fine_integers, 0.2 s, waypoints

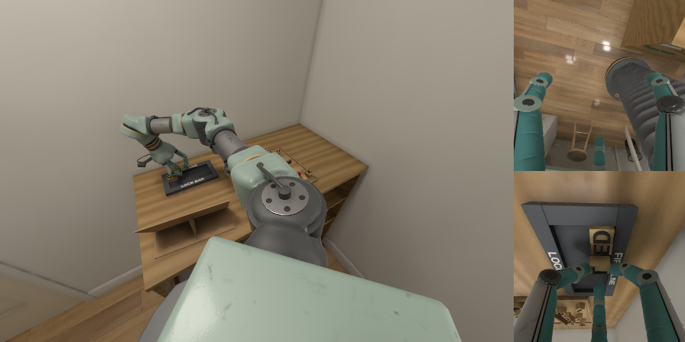R 524 -524 901, -21 -25 -94, 31 -93 18, 30, tips 0 -23 147, 20 13 147, -18 10 146. L 423 160 1089, 0 0 -100, 0 -100 0, 142, tips 0 82 147, 71 -41 147, -71 -41 147. Base. Head -74 43. Camera 49 -81 1411, 20 -70 -68, -96 -27 0
52396,-52439,90146,28694,4252,-3703,2983,0,-2328,14711,2048,1337,14695,-1826,1039,14551,42267,16038,108870,-31400,-5,19,14210,0,8201,14657,7109,-4105,14653,-7109,-4105,14653,0,0,0,-12924,7514

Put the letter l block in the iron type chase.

52665,-52253,88640,28575,4196,-3551,1507,0,-1995,14543,1710,801,14500,-1876,1075,14537,42317,16109,108826,-31411,-8,13,14210,0,8202,14656,7109,-4105,14653,-7108,-4105,14653,36,38,8,-12918,7513
